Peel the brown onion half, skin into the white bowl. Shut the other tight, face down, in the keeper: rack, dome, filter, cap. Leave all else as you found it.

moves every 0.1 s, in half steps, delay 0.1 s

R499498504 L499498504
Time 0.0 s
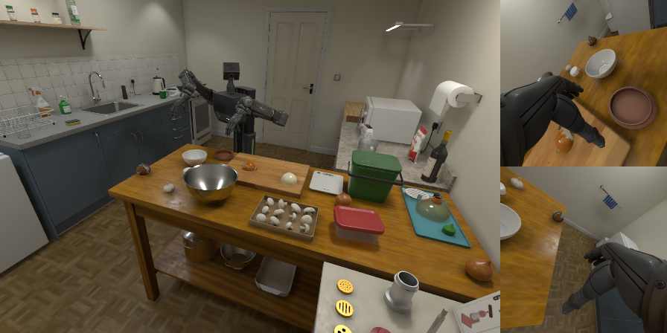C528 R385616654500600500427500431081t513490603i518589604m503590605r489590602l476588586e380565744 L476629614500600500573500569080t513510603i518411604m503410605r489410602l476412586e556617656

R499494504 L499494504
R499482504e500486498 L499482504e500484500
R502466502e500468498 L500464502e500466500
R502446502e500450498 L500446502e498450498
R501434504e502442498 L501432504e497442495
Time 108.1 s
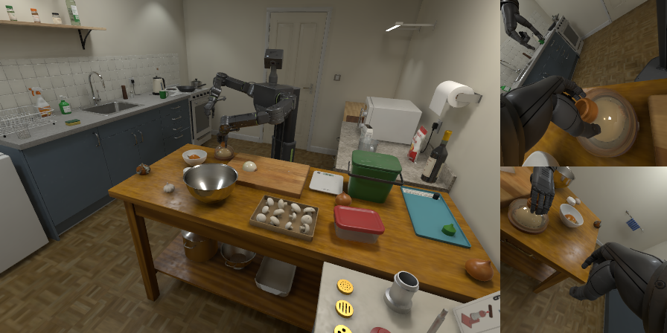C528 R432628687500600499454499411025t513513605i512565605m505536562r491534555l482532550e445572783 L462653621500600502530502405057t514495604i518426605m503425605r489426602l477425592e539593590

L502486502
L502472502e498482500
Re498506498 L502456502
L502444502
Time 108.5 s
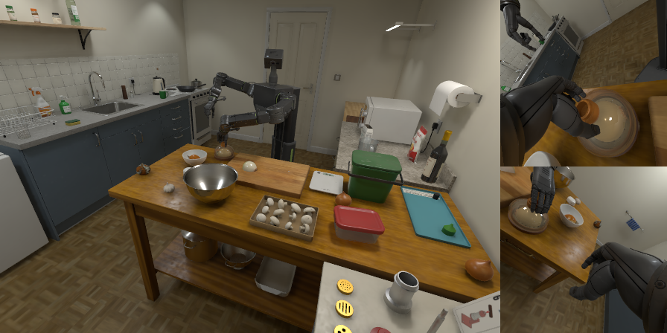C528 R432628687500600499453499411025t513513605i512565605m505536562r491534555l482532550e445572783 L462652621500600502530502405056t513495604i518426606m503426605r489426602l477424592e539592590

L502438502e500472500
L502440500
L502452500
L502470502
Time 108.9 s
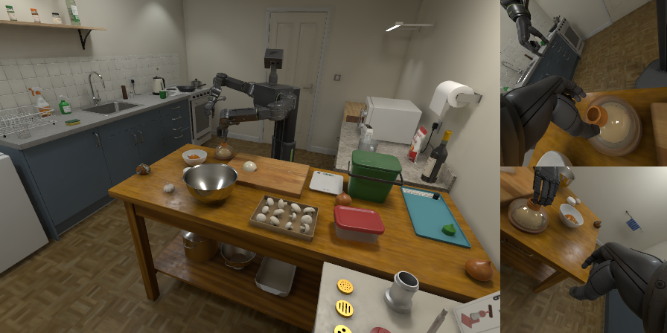C528 R432628687500600499454499411025t513513605i512565605m505536562r491534555l482532550e445573783 L462642621500600501530501405056t513495604i518426606m503426605r489426602l477424592e540587590

L502484502
hold
hold
hold
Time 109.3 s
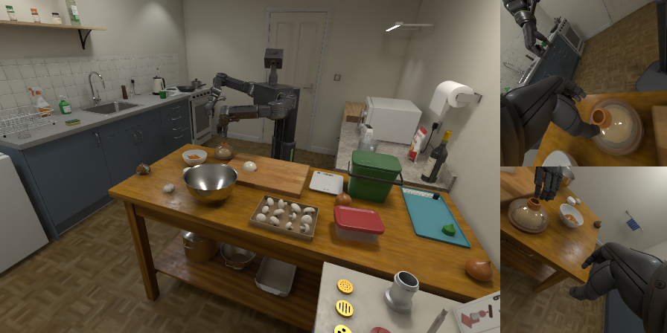C528 R432628687500600499454499411025t513513605i512565605m505536562r491534555l482532550e444573783 L462638621500600502530502405056t513495604i518426606m503426605r489426602l477424592e540586590

B500502502
B501508511
B503517524
B505527538
B506536550
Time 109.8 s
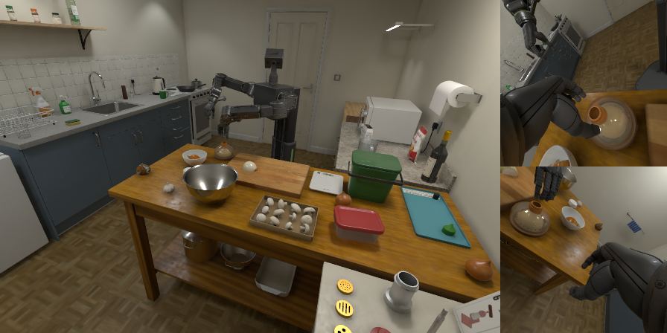C528 R433628682500600499456499410025t513513605i512565605m505536562r491534555l482532550e444573776 L466638617500600501533501406056t513495604i518426606m503426605r489426602l477424592e545586586

B506544561
B507550570
L506498502500500500500 B507554576
L504498504 B507556579
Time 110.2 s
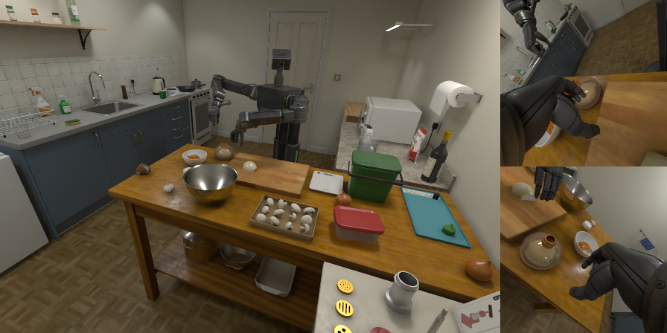C528 R448628645500600499472500404025t513513605i512565605m505536562r491534555l482532550e442573742 L491639586500600502548502412056t513495604i518426606m503426605r489426602l477424592e574586571

B507557580
B507556579
B506553575
B506548568
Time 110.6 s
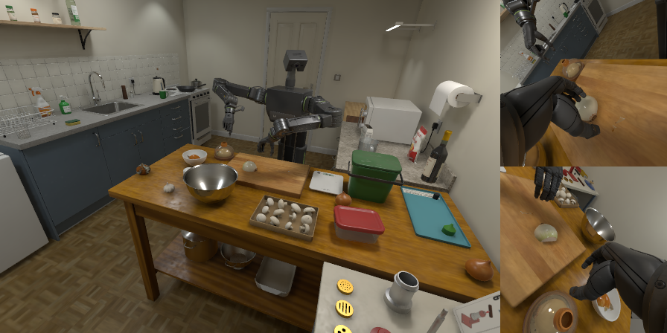C528 R478628602500600500494500400025t513513605i512565605m505536562r491534555l482532550e450573695 L532639555500600502567501425056t513495604i518426606m503426605r489426602l477424592e616586558

B506541559
B505534548
B504525535
B503515521
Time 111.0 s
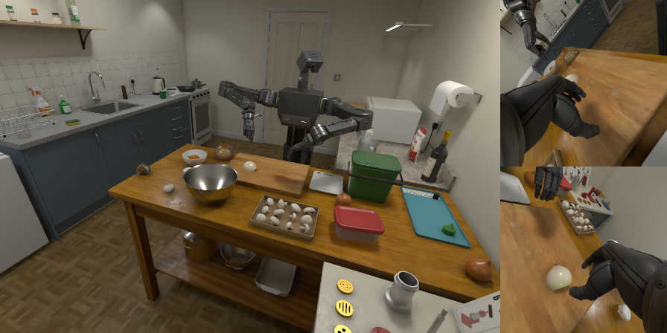C528 R507628575500600500511500401025t513513605i512565605m505536562r491534555l482532550e463573662 L569639537499600502579502438056t513495604i518426606m503426605r489426602l477424592e650586555

hold
hold
hold
hold
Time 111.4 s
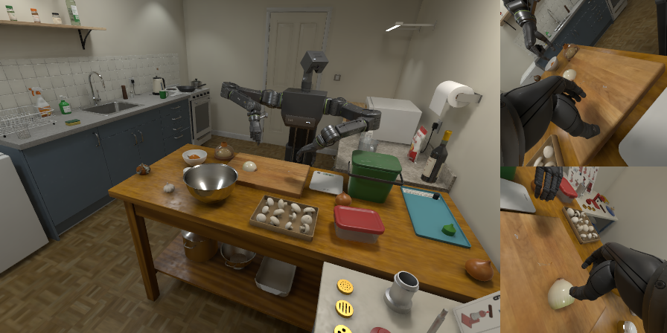C528 R513628570500600500515499401025t513513605i512565605m505536562r491534555l482532550e466573655 L576638535499600501581501441056t513495604i518426606m503426605r489426602l477424592e657586555

hold
hold
hold
hold
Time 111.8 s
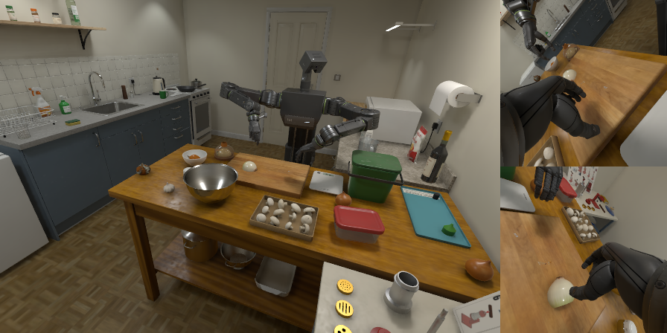C528 R513628570500600500515499401025t513513605i512565605m505536562r491534555l482532550e466573655 L576639534499600501581502441056t513495604i518426606m503426605r489426602l477424592e657586555

hold
L508488506500494500500t500498500i500502500m500502500r500502500l500502500
L522474510500488500500t500494500m500501500
L542452515500476500500t500498500i500501500m500502500
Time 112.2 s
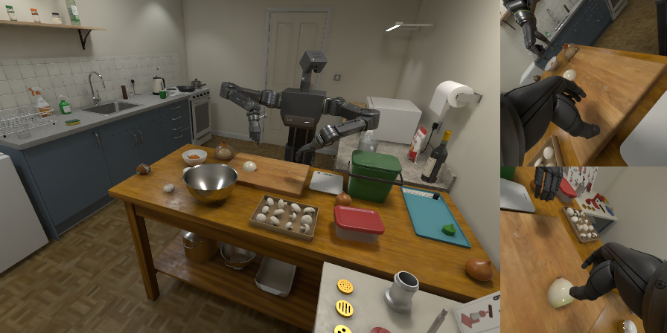C528 R512628570500600499515499401025t513513605i512565605m505536562r491534555l482532550e466573655 L576638535499600501581501442055t513495604i518426606m503427605r489426602l477425592e657586555

L562436519500464500500i500501500
L588420520500452500500
L609414521500444500500e623462567
L627418516500440500500
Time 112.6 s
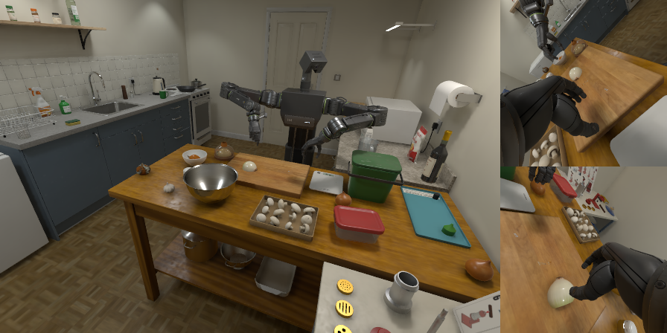C528 R513628570500600500515499401025t513513605i512565605m505536562r491534555l482532550e466573655 L585629537499600501590501457051t513492604i517428605m503428605r489428602l477427592e670581560

L638428510500438500500
L646440503502436501500
L653450497503436499500
L655460493503436499500
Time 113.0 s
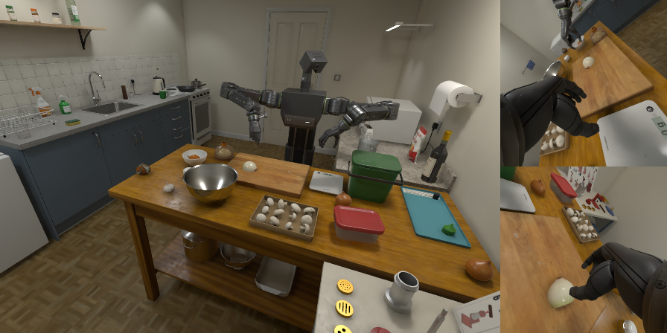C528 R513628570500600499515499401025t513513605i512565605m505536562r491534555l482532550e466573655 L607616538498600500600502491051t513492604i517428606m503429605r489428602l477427592e692579575

L658468491501436498500
L658474486501436498500
L661482485501436498500
L660488481501436498500
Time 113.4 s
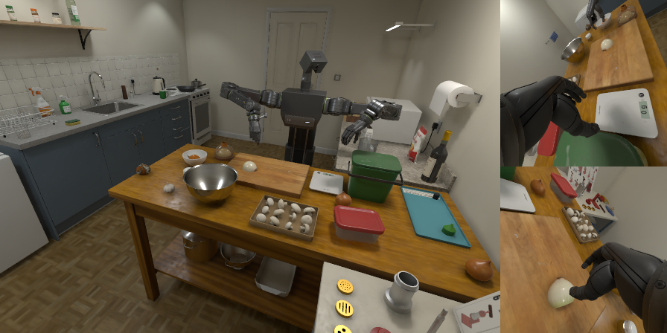C528 R513628570500600499515499401025t513513605i512565605m505536562r491534555l482532550e466573654 L632611537498600500596502528051t513493604i517428606m503429605r489428602l477427592e706585593

L661494479501436498500e528542579
L659500478501436498500e522532567
L660506476501436498500e519512564
L659512474502436496500e517496560
